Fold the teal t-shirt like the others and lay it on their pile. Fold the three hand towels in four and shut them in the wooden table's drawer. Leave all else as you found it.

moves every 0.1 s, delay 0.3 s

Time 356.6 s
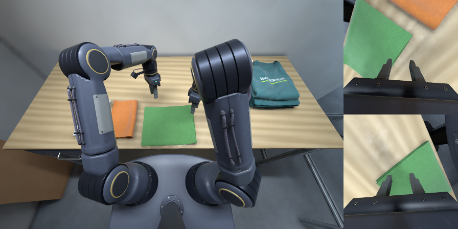C561 R531651339496597478448479417043e522543293 L476652366503596472450525583043e444559319 E500560

R501497495502504499500
L501499499501499501500
R500499499
hold
hold
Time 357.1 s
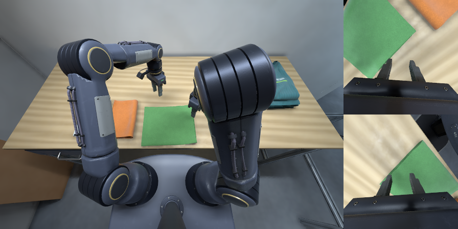C561 R532647333499599490435491424043e521538281 L480648368500598482437514576043e448555316 E500560

hold
B496500500
B484501500
B472502500
B468502500
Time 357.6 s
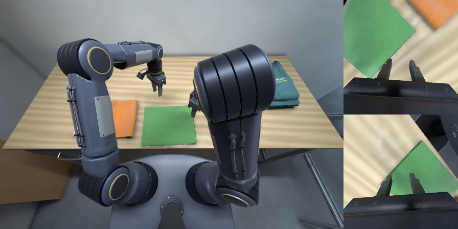C561 R532647333499599489435491425043e521538281 L480648368500598483436513576043e449555316 E500560

B474502500
hold
hold
hold
hold
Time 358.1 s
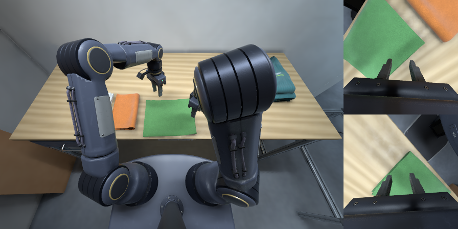C561 R532647334499599490435492424043e521538282 L480648368500599483436513576043e449554317 E500560

hold
hold
hold
R500501497501503500500 L505500500501497500500
R500502494501506500500 L511500499502494501500
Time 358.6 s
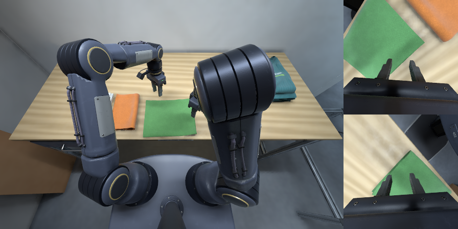C561 R532647333499599489435491425043e521538281 L480648368500598483436513576043e449555316 E500560

R500503491502510501500 L519501499503490501500
R501505488502513501500 L524502500504486501500
R501506487502514501500 L526502501505485501500
R500506487502515501500 L527502501505484501500
R500505487503515501500 L527502500505484502500
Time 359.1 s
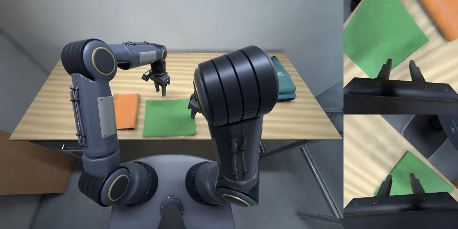C561 R532649331497600491427492432043e521538279 L486649368501599486428511569043e451554315 E500560

R500505487503514501500e496499492 L526502500505485502500
R501506488502514501500e495500493 L527502501505485501500
R500507489502515501500e496501496 L527504501505485501500
R500508490501515501500 L528507500504485502500
R500509491500515501500 L530509500503486503500
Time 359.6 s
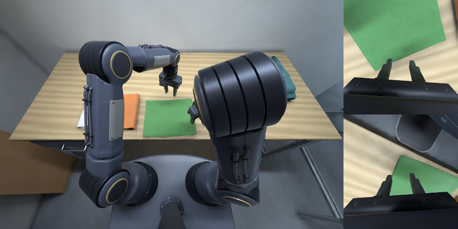C561 R532652324494600497412493454043e520536275 L500651368501600495411503546043e462554314 E500560

R499510492500515502500 L531512501502486505500
R498511494499515502500 L531514501501486505500
R498512494499514502500 L533516500501487505500
R498512495499514502500 L532516500501487505500
R499509496499511502500 L525512500501490504500
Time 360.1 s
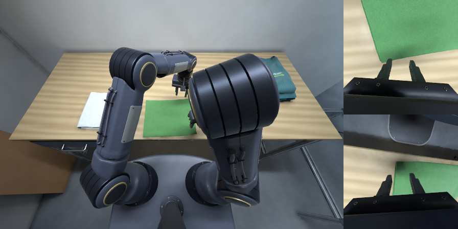C561 R531657320492600500403492477043e518537274 L515655369496600500403496522043e477559313 E500560

R499506496499508502500 L517508500501493503500
R499503497500504501500 L508504500
hold
R499499500500500500500 L499499499
hold
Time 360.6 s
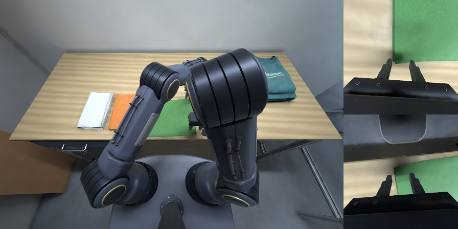C561 R531662318488599500401488501043e518539279 L529662369487599500401487501043e492571314 E500560

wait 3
R499500499 L499499499
hold
hold
R499499499 L499499499
hold
hold
R500504500 L499504500500499500500
R500508501e497506511 L500509501500498500500
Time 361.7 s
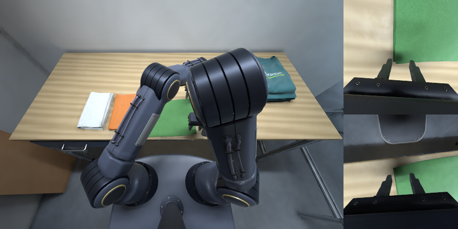C561 R530663318488599500401488501043e518539279 L529662369488599500401488501043e492571314 E500560

R500514502 L500515502500497500500
R499517502 L500517502501496499500
R500515501 L500516501
R500510500 L499511500500498500500
R500505499
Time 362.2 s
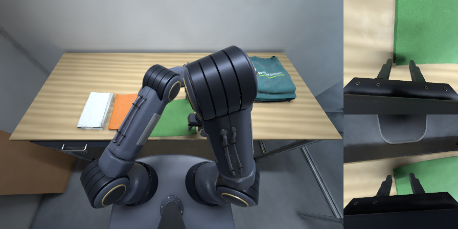C561 R530667319488599500401488501043e518540284 L530667370488599499401488498043e493574315 E500560

L500501499
hold
hold
hold
R499500500 L499500500
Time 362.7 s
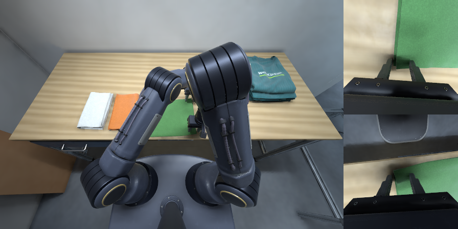C561 R531671319488599500401488501043e519543289 L529671371488599499401488495043e494577316 E500560

R499501500 L499502500
R500502499 L499503499
L500503499
R500501499 L500502499
R499502499 L499502499
R499502499 L499503499
R500502499 L499503499
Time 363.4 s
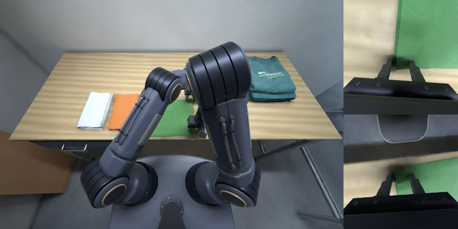C561 R531672319488599500401488501043e519543290 L530673371488599499401488496043e494578316 E500560

L499503499
R499501499500500500494 L499503499500500500494
R499502499 L499503499
R500502500
R500502500
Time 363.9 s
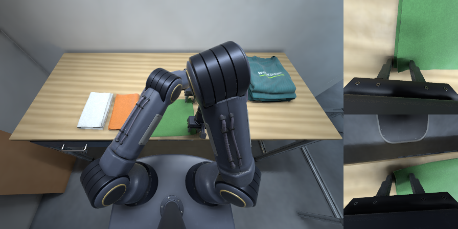C561 R531673319488599500401488501043e519544292 L530674371488599499401488495043e494578317 E500560

hold
hold
hold
R500501499
R500501499500500500493 L499502499500500500492
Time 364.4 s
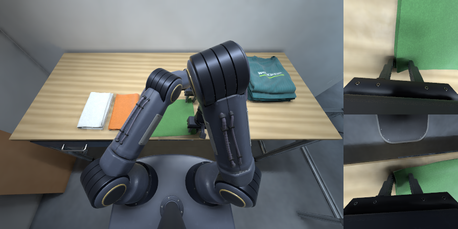C561 R530674320487599500401487501037e520544293 L530674371488599499401488496037e494578317 E500560

R498501499500500501500 L498502499500500501500
R497502499500500502490 L497503499500500502490
R496501499500500503490 L496503499500500503500
R494501499500500503490 L495502499500500503490
R495501499500501503490 L494502499500500503500
R494501499500500503490 L496502498500500503493
R494501499500500504490 L495502498500500503500
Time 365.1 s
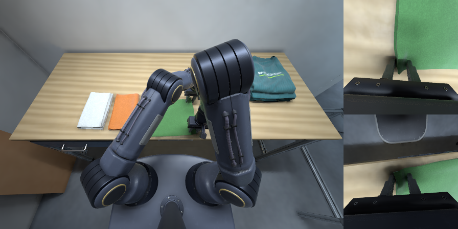C561 R530674320485599500401485501027e522544294 L529674371485599499401485496028e495579317 E500560

R493500499500500504500 L496502498500500503493
R496500499500500503491 L495502499500500503493
R496500499500500503491 L496502499499500503500
R497500499500500503495 L495502499499500504500
R496500499500500503495 L495502499500500503500
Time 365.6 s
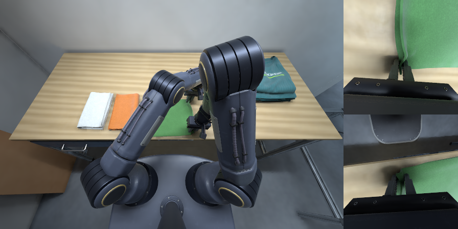C561 R528674319479598500402479501018e526543295 L527674371480598500402480495009e496580316 E500560

R496501499500500502495 L496502499500500502500
hold
hold
hold
hold
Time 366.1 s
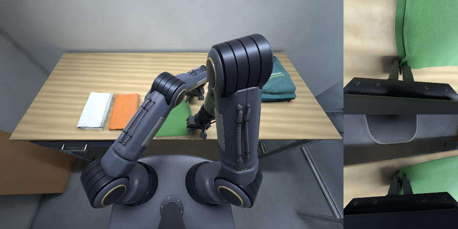C561 R526674320475597500403475501008e529543297 L526674371475597499403475496008e498582316 E500560

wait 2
L497503499e496501503
Le489501508
Le485503512
R499501499 Le482505514
Le483506513
Le483507513
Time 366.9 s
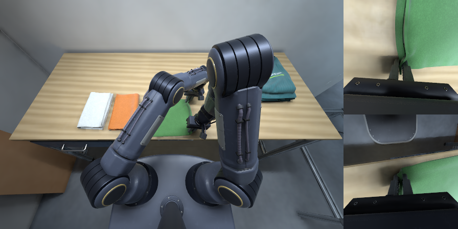C561 R526674320474597500403474501009e529543297 L525674371474597499403474496008e496582317 E500560

Le483509513
Le483511513
L498502498e484511512
R498497499500500499500 L497499499500500499500e486505508
R496493499500500498500 L496494499500500498500e489497504
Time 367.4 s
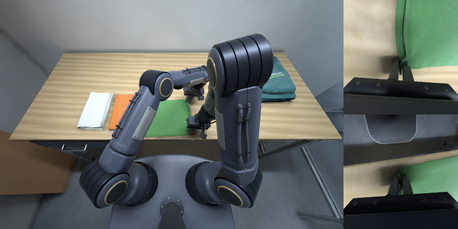C561 R526674320474597500403474501009e530543297 L525674371474597499403474496008e487584324 E500560

R494486498500500497500 L493487498501500497500
R492480498500500495500 L492480499501500496500
R490478498500500494500 L490477499501500494500
R488479499500500493500 L488478499501501493500
R487481499500500492500 L487480498501501492500
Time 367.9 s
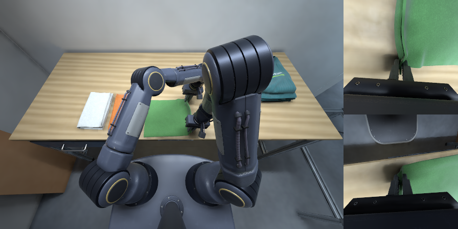C561 R525670319477597500403477501008e526541292 L523670370478597500403478496008e480583327 E500560

R485482499500500492500 L485481498500500492500
R484482498500500491500 L484481498500500491500
R483483498500500491500 L483483499500501491500
R483485498500500492500e473512471 L483485498500501492500
R482486498500500492500e474513473 L482485498499500492500
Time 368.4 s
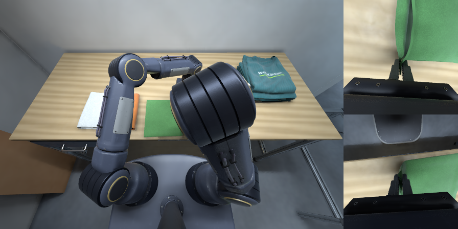C561 R518659319491600500400491501007e513539273 L517660370491600501400491496008e467572326 E500560

R481488498500500492500 L481487498499500493500
R480489498500500492500 L479488498500501493500
R480489498500500492500 L480488498500501493500
R479489497500500492500 L479488498500500493500
R480491497500500493500 L480491498500500493500e469497493
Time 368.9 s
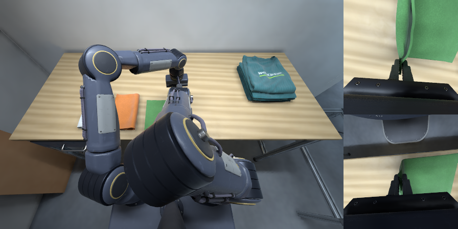C561 R509652319505600500400505501007e499545257 L508653370505600500400505497007e450564323 E500560

R480494498500500493500e493507495 L479494498500501493500
R480498498500500493500e496504501 L480497498500501493500
R479501498500500493500e495505504 L480501498500501493500
R479505498500500493500 L479505498500500494500
R480509498500500494500 L479508498500500494500
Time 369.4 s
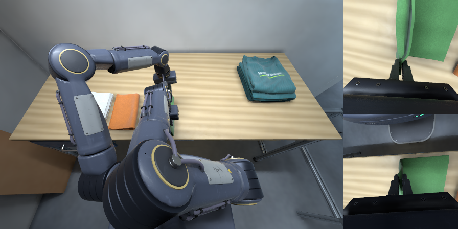C561 R497647318520598500402520501007e492551250 L496648369519598500402519498007e434561319 E500560

R481510497500500494500 L480510497500501494500
R481510497500500494500 L481511498500501494500
R482512498500500494500 L482512498500500494500
R482514499500500494500 L482513498500500494500
R483515498500500494500 L483514498501501494500
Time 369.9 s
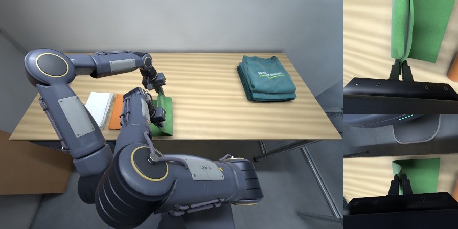C561 R487650317531595499405531501007e486558250 L486651369529596500404529499007e421562316 E500560

R484515498500499494500 L484515498501501494500
R485516498500499494500 L485516498500500495500
R485516498500500495500 L485517499500500495500
R485517498500500496500 L484517499500500496500
R485517499500500497500 L486516498500500497500
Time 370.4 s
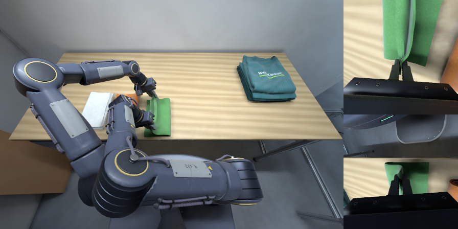C561 R476659317543590499410543501007e478569252 L475659368541591500409541500007e410567314 E500560

R488514499500500498500e491520504 L489513499501500498500
R492510499500500498500 L491510499500500498500
R496505498 L495505499500500499500
L499501499
hold
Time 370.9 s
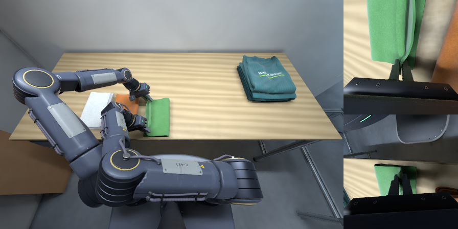C561 R469668317549587499413549501007e472580255 L468668368547588500412547501007e403575313 E500560

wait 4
R502499499 L502499500
hold
hold
L501500499
hold
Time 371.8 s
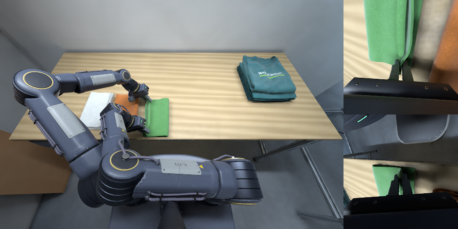C561 R468668316550587499413550500007e472582255 L467669368547588500412547500007e401576313 E500560

R501498500501500500525 L500498499500501500525
R499494500 L499495499
R498493499 L498493499
R499495499
R501498499
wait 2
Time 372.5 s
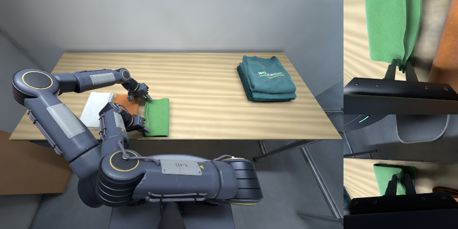C561 R468667317550587500413550501017e472581255 L466668368547588499412547501021e401575313 E500560

hold
R498492499500500501500 L497492499500499501500
R496486499500500502500 L494486499500499502500
R497489499e507484510 L496488499
R499496499e510480519
Re511480523
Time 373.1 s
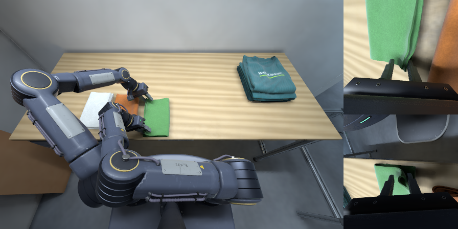C561 R467665316550587500413550501032e472580254 L466666368547588499412547501032e401574312 E500560

Re512482523
R501499499e513483524
Re513486525
R501495499500501502518e515484524 L498495499500500501503
R500483500499500505500e520478516 L490483498500500504500
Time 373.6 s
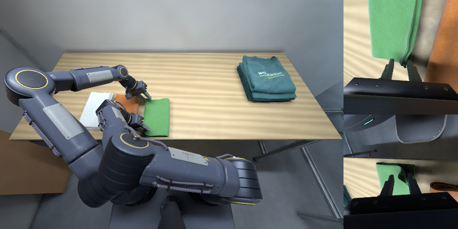C561 R466663316549587500413549501032e478571263 L464664368546589500411546500032e401572311 E500560

R503473500499500509500 L483473496501500507500
R513471500500500513500 L479472494500500511500
R521473501500500516500 L478475493500500514500e509477487
R526475502500500517500 L479478493500500515500
R528477502500500516500 L479480492500500514500
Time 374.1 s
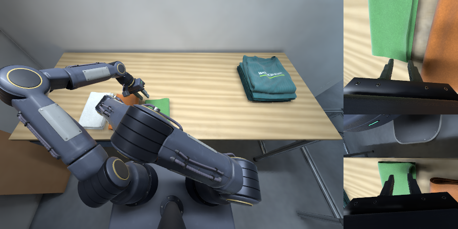C561 R466657317542591499409542501034e488559271 L460657367541591500409541500035e402567307 E500560

R532480502500500512500 L483484491500500511500
R535483504500500508500 L487488490499500507500
R538487505500500505500 L490491490499500505500
R540489506500500503500 L492493490500500504500
R541489505500501502500 L493493491500500503500
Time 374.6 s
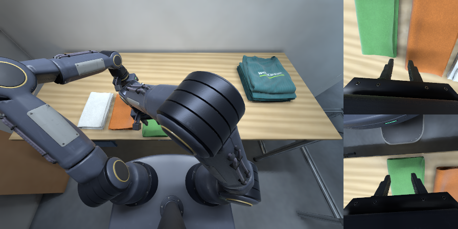C561 R479644318515599499401515501050e512539270 L449647364518598501402518500035e407556300 E500560

R541489505500501502500 L493494491500500503500
R542489505500500502500 L493494490500500504500
R542489506500500502500 L493494489500500504500
R541489506500500502500 L493493490500500503500
R542489506500500502500 L492494490500500503500
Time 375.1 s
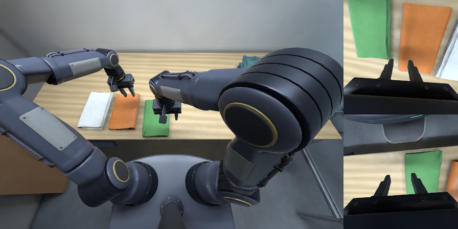C561 R498638321509600499400509501050e531532270 L444643360512599500401512500035e407551295 E500560

R541489505500500502500 L492494490500501504500
R541489505500500502500 L493493490500500504500
R541489505500500502500 L493493490500500503500
R538490505500500502500 L493494491500500503500
R530492504 L494495493
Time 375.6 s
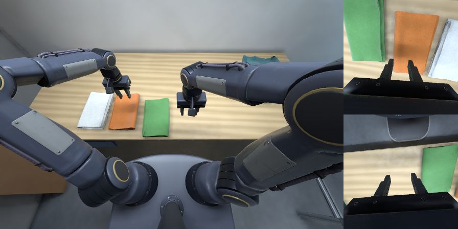C561 R522632324503600499400503501050e550529267 L439640354505600500400505501035e408547289 E500560

R519495502500500501500 L497497495500500501500
R509497501 L499498497500500501500
L500499499
hold
hold
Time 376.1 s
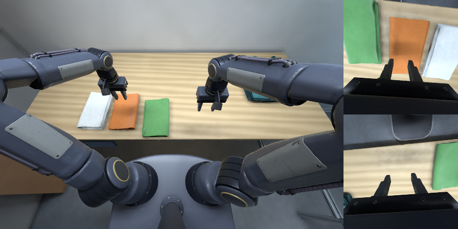C561 R539628327500600499400500501050e562530263 L436637351500600500400500501035e409545285 E500560

hold
hold
R499500499
Re495499499
hold
hold
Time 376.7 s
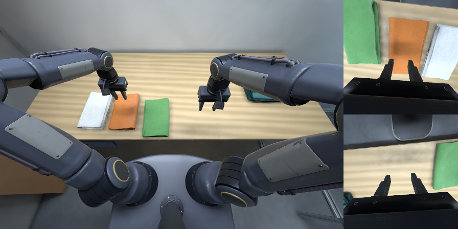C561 R540628327500600499400500501050e563530263 L435637351500600500400500501035e409545285 E500560

hold
E503500
E520499
E548498
E581497
E611496
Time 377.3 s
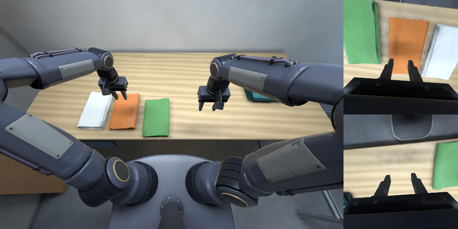C561 R540628327500600499400500501050e562529263 L436637351500600500400500501035e409545285 E500560

E636494
E648494
E651494
E641494
E621495
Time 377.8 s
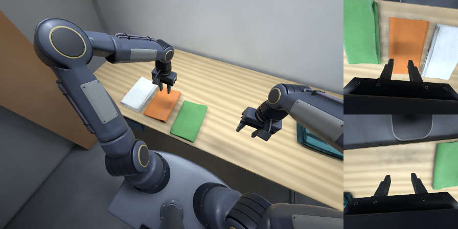C560 R576628301499600500410500543050e569530233 L492638366500600500410500543035e440545318 E525559

E591496
E556498
hold
hold
hold
